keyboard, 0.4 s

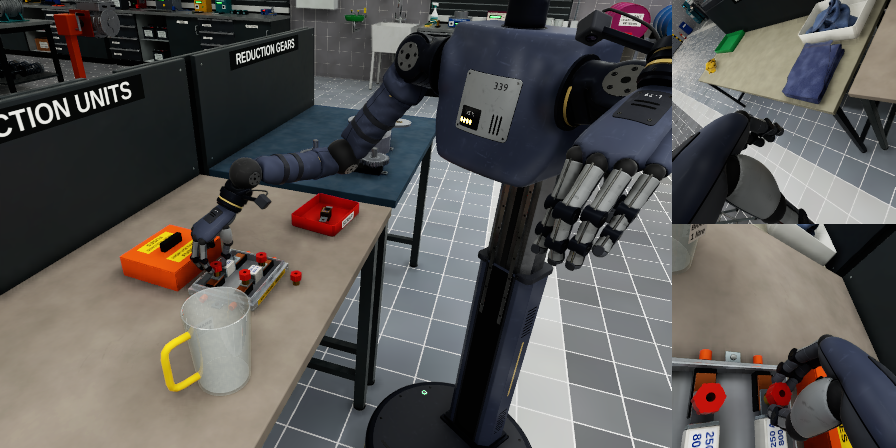R -265 597 889, 1 100 0, -77 0 -64, 20, tips 14 29 124, 24 63 125, 6 63 125, -10 40 60, -21 39 54. L 244 212 392, 0 100 0, 82 0 58, 96, tips 15 12 123, 21 -106 124, 4 -106 125, -13 -107 122, -28 -104 102. Base. Camera 659, 1 48 88, 100 -2 0

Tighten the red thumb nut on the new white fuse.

R> a1 r1 e47 x15 ring 0 0 -1 little -1 1 -2
